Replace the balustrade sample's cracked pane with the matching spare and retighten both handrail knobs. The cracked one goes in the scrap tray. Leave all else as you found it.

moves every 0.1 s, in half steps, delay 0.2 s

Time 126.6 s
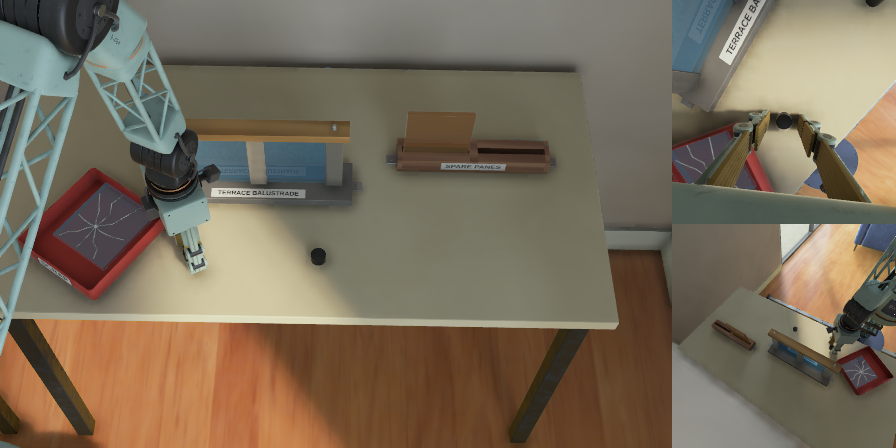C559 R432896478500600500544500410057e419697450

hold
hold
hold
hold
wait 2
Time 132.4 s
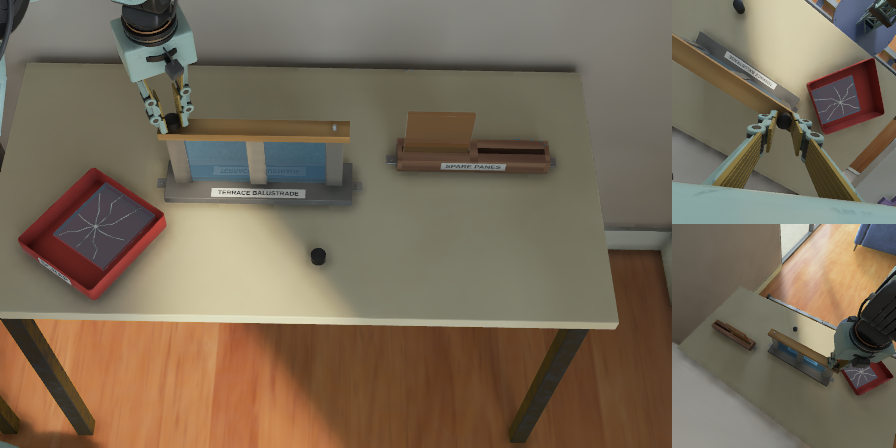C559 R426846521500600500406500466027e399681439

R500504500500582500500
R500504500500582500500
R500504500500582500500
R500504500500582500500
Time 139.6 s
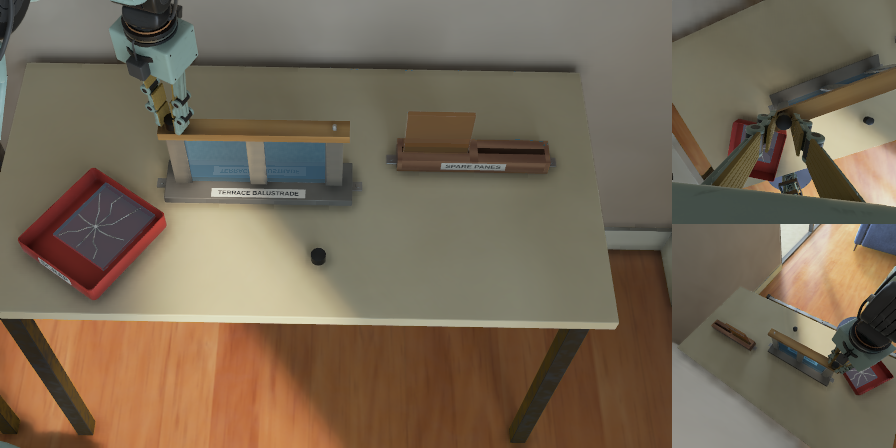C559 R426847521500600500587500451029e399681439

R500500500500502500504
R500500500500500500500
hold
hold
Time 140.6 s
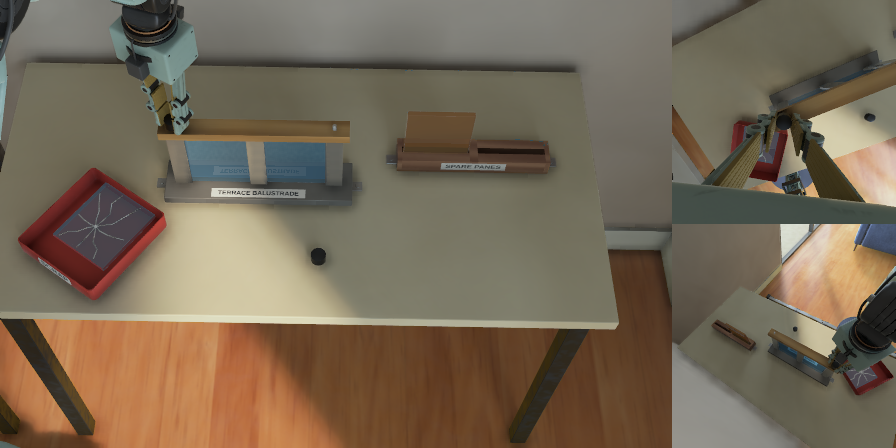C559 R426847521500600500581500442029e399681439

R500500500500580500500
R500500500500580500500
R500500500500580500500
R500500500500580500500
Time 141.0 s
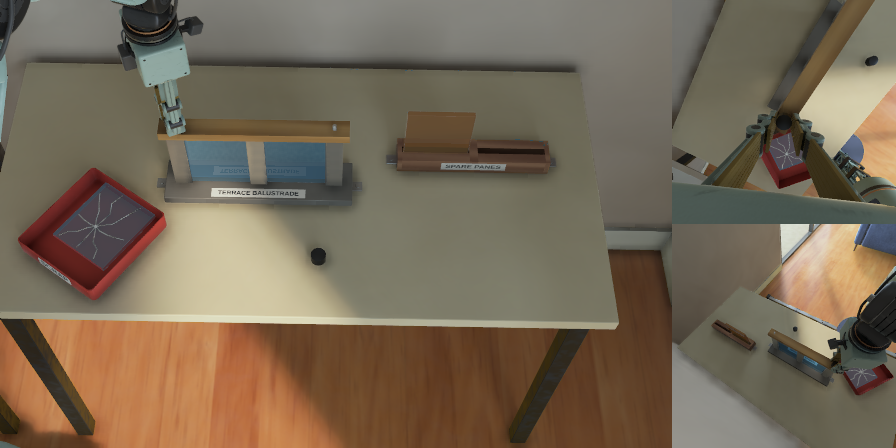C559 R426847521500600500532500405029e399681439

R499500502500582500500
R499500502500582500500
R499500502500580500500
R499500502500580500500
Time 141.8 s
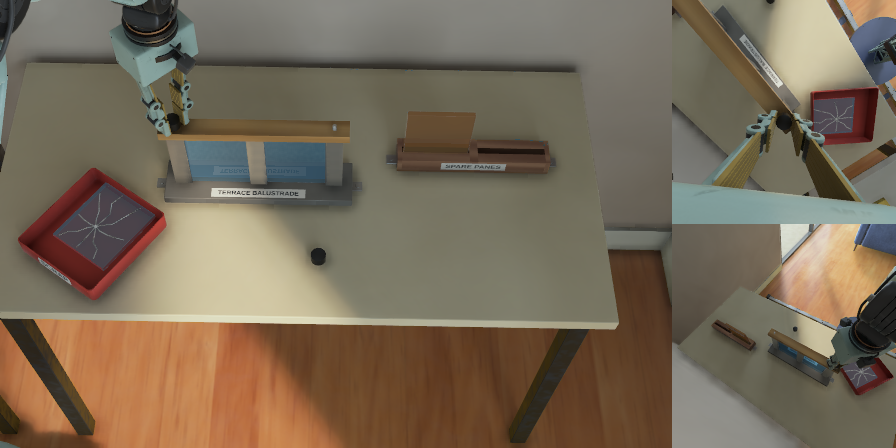C559 R426847521500600500421500439029e399681439

R499500502500580500500
R499500502500580500500
R499500502500580500500
R501500503500580500500
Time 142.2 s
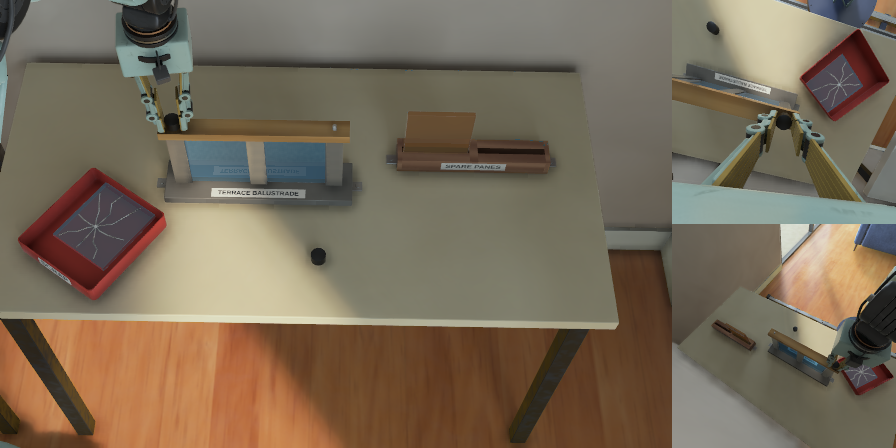C559 R426847521500600500400500497029e399681439

R501500503500582500500
R501500503500582500500
R501500503500580500500
R501500503500580500500
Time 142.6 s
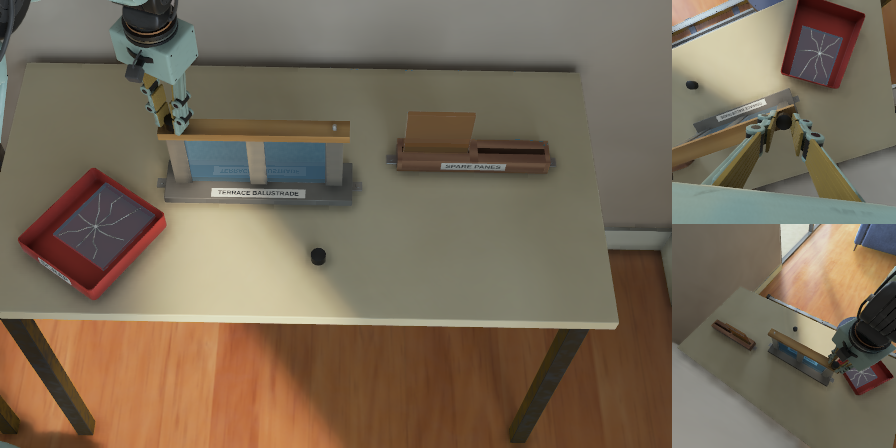C559 R426847521500600500417500555029e399681439

R501500503500582500500
R501500503500580500500
R502500501500580500500
R502500501500580500500
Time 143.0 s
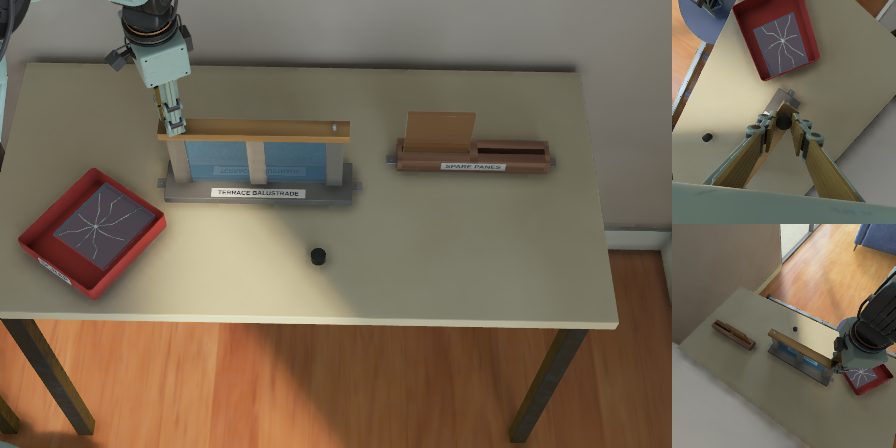C559 R426847521500600500465500594029e399681439

R502500501498582499500
R502500501498582499500
R502500501500580500500
R502500501500580500500
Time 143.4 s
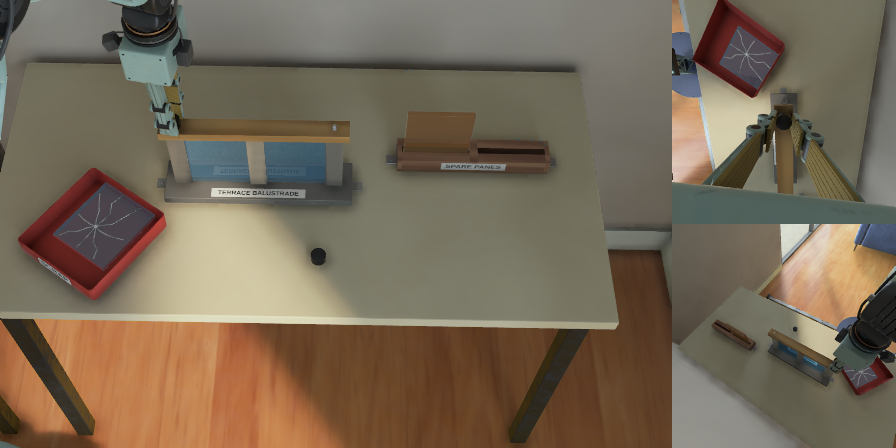C559 R426847521500600500526500597029e399681439

R500500500500580500500
R500500500500580500500
R500500500500582500500
R502500501500582500500
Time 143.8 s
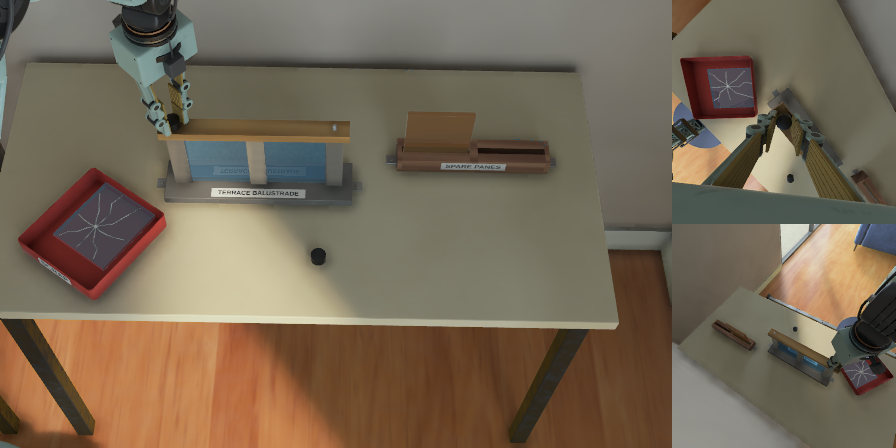C559 R426847521500600500577500564029e399681439

R500500500500580500500
R500500500500570500500
R500500500500540500500
hold
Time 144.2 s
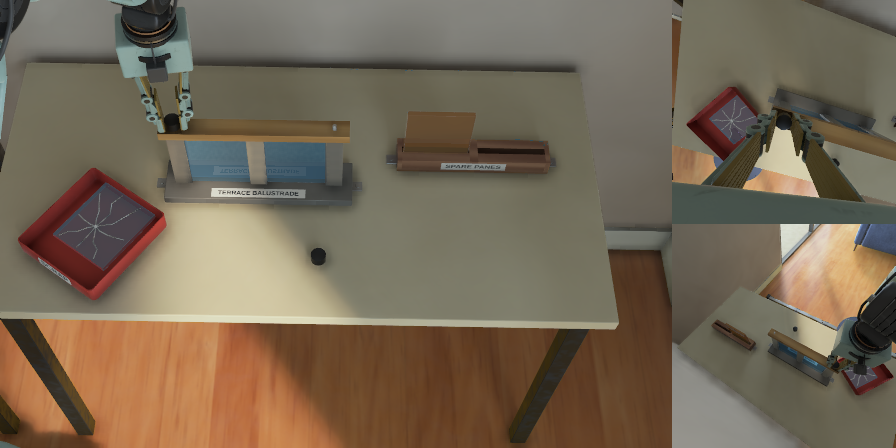C559 R426847521500600500600500507029e399681439

hold
R500500500500500500510
R500500500500500500509
hold
hold
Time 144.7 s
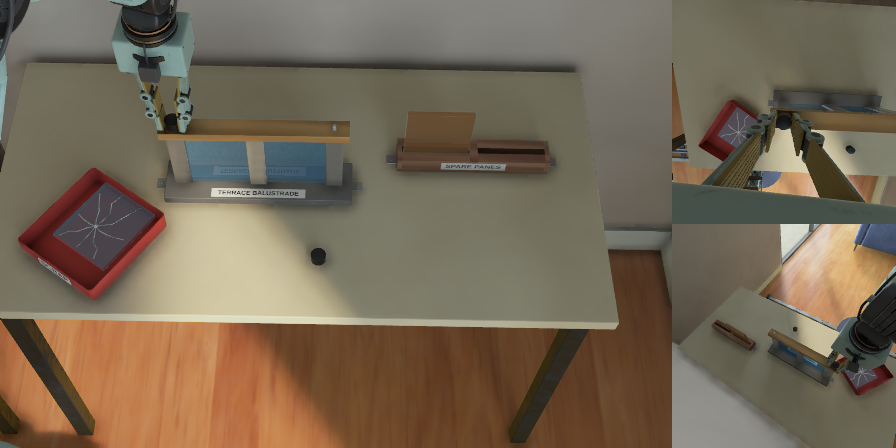C559 R426847521500600500599500489029e399681439

hold
R500500500500476500500
R500500500500442500500
R500500500500422500500
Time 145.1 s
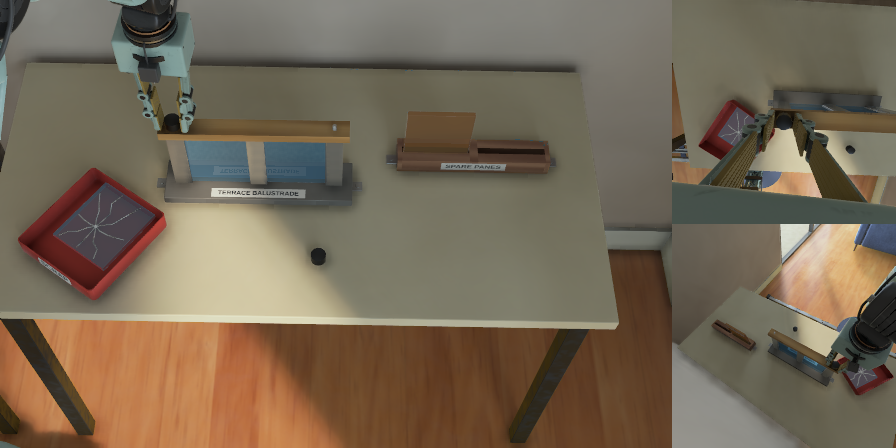C559 R426847521500600500599500490038e399681439

R500500500500418500500
R500500500500420500500
R500500500500420500500
R500500500500420500500
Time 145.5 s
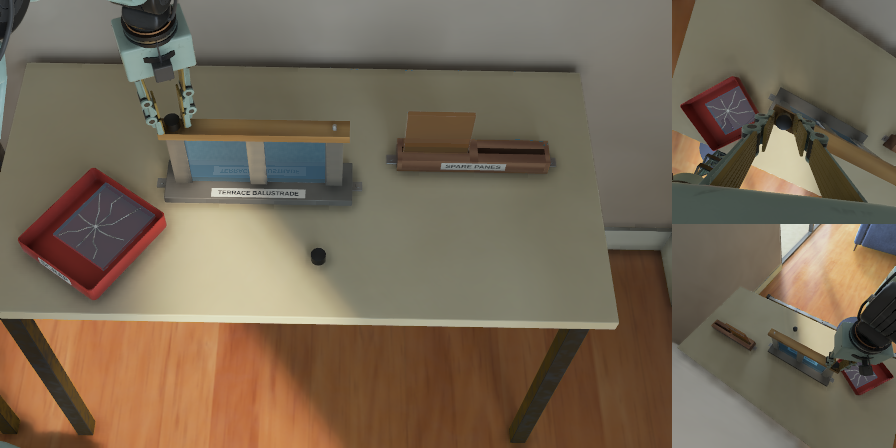C559 R426847521500600500591500541038e399681439

R500500500500418500500
R500500500500418500500
R500500500500420500500
R500500500500420500500
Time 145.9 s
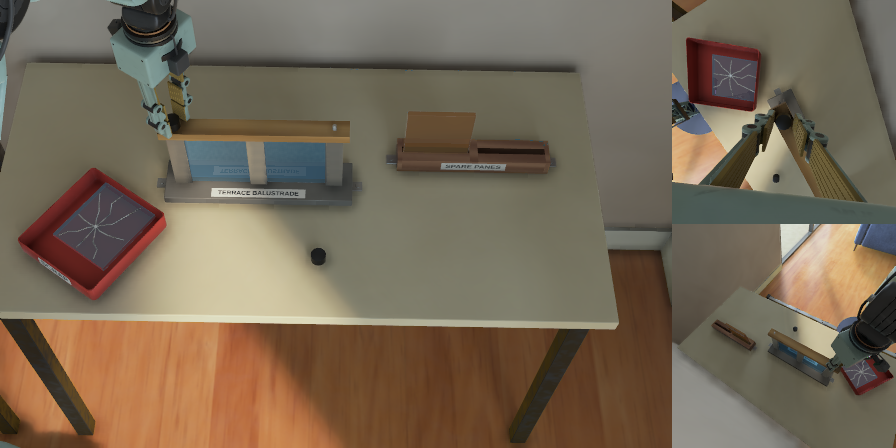C559 R426847521500600500551500586038e399681439

R500500500498420499500
R500500500498420499500
R500500500500420500500
R501498498500418500500
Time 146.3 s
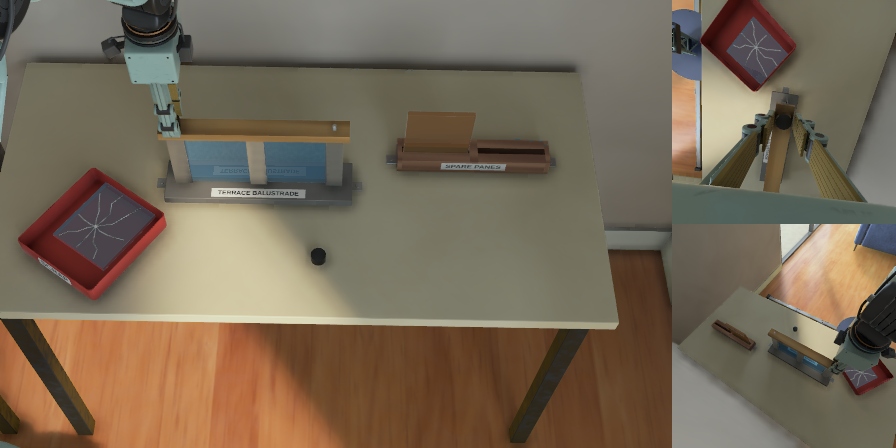C559 R426847521500600500491500600038e399681439

R500498500500418500500
R499500502500420500500
R500500500500420500500
R500500500500420500500
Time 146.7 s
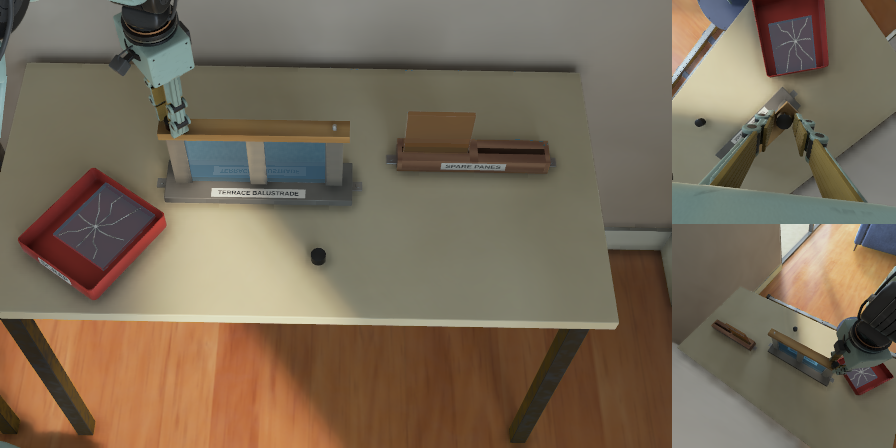C559 R426847521500600500435500576038e399681439

R500500500500420500500
R500500500500420500500
R500500500500420500500
R500500500500418500500
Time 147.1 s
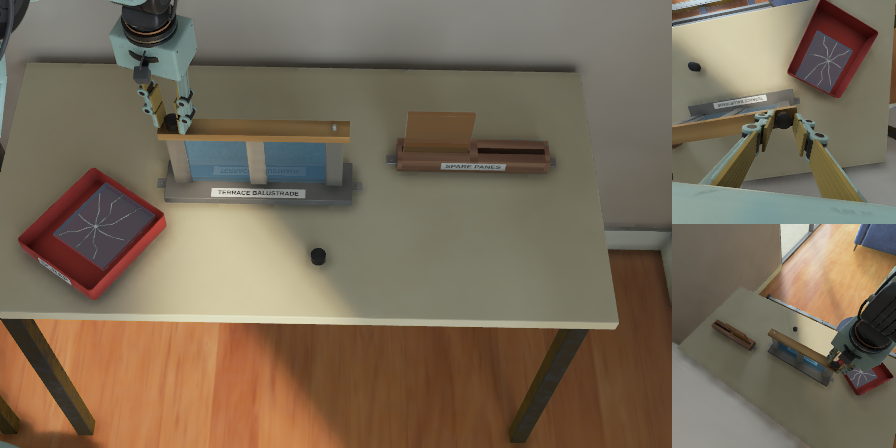C559 R426847521500600500403500524038e399681439

R500500500500418500500
R500500500500420500500
R500500500500420500500
R500500500500420500500
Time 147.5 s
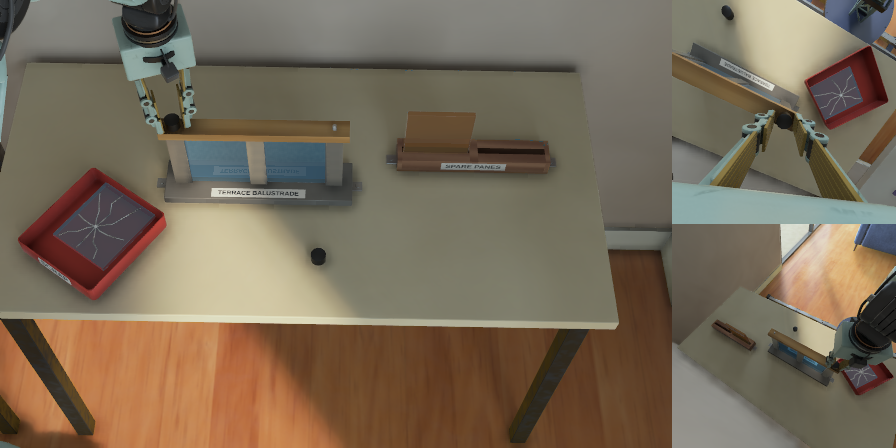C559 R426847521500600500407500463038e399681439

R500500500500420500500
R500500500500420500500
R500500500500420500500
R500500500500420500500
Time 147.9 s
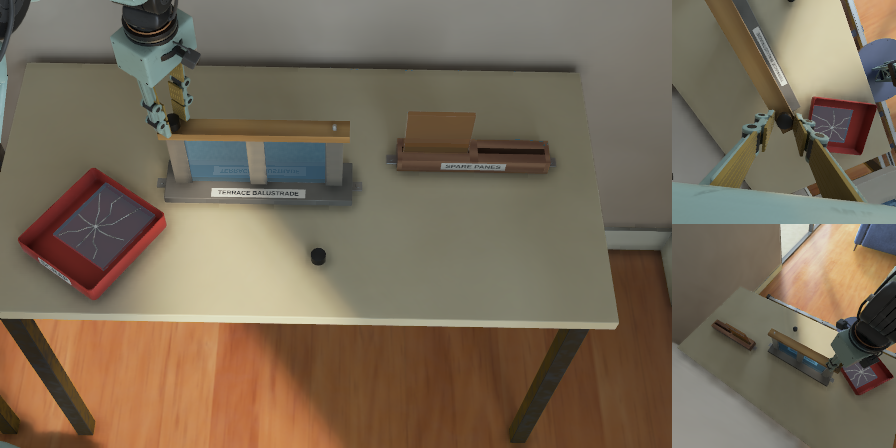C559 R426847521500600500446500416038e399681439

R500500500500420500500
R500500500500418500500
R500500500500418500500
R500500500500420500500
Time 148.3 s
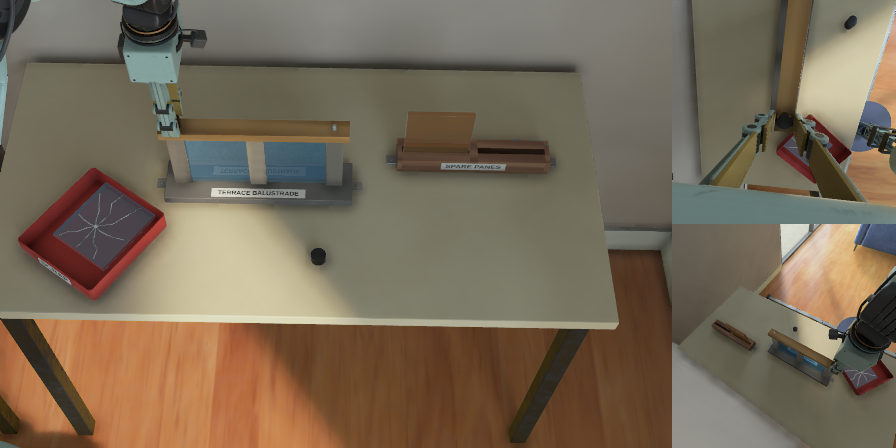C559 R426847521500600500497500400038e399681439

R500500500500420500500
R500500500500420500500
R500500500500424500486
R500500500500450500500
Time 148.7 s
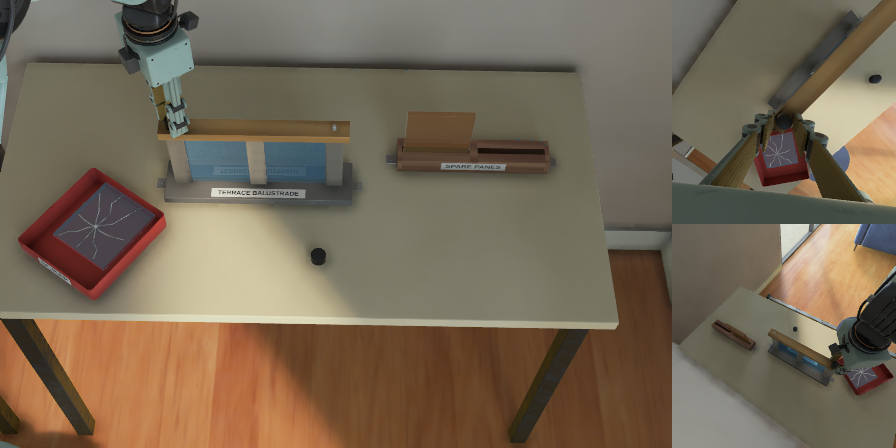C559 R426847521500600500562500422038e399681440

R500500500500482500500
hold
hold
R500500500500500500495
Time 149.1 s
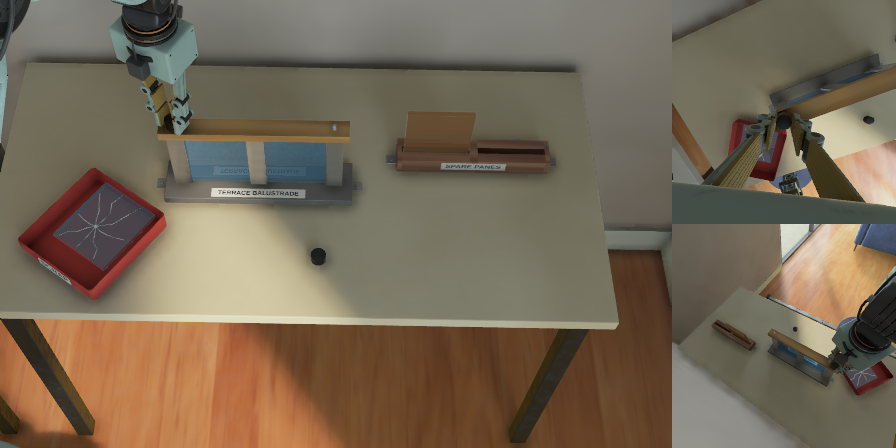C559 R426847521500600500587500450028e399681440

hold
hold
R500500500500536500500
R500500500500570500500
R500500500500580500500
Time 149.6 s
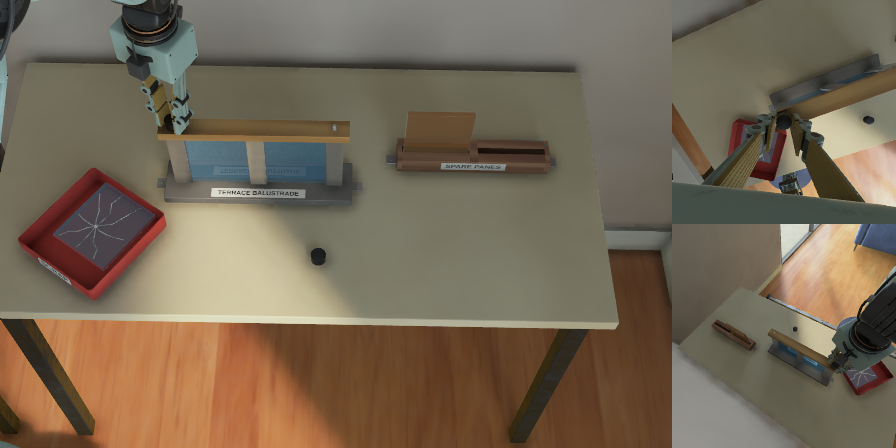C559 R426847521500600500585500448028e399681440

R500500500500580500500
R500500500500580500500
R500500500500580500500
R500500500500582500500
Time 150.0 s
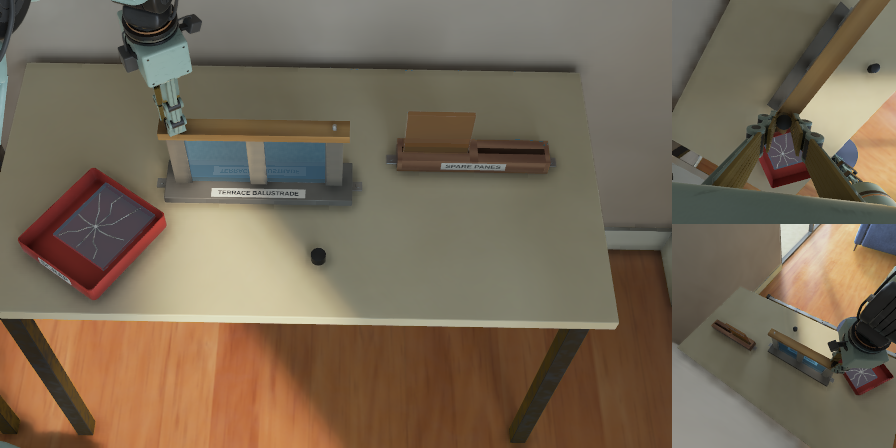C559 R426847521500600500539500408028e399681439

R500500500500582500500
R500500500500580500500
R499500502500580500500
R499500502500582500500
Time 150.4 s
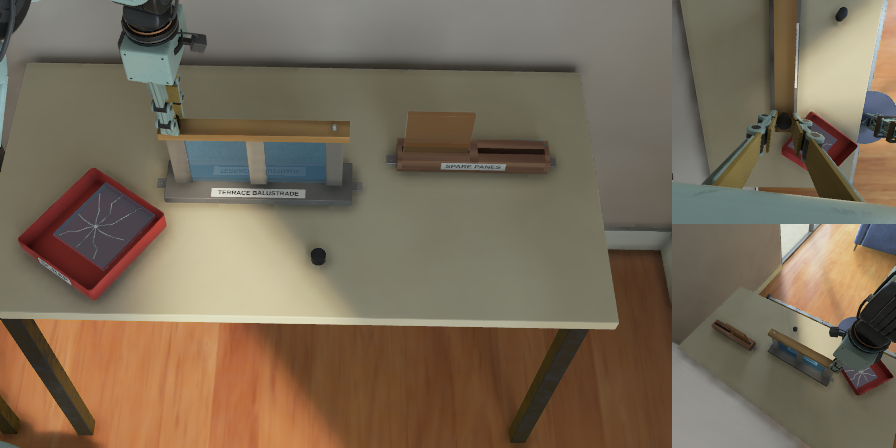C559 R426847521500600500478500402028e399681439

R499500502500582500500
R499500502500580500500
R499500502500580500500
R499500502500580500500
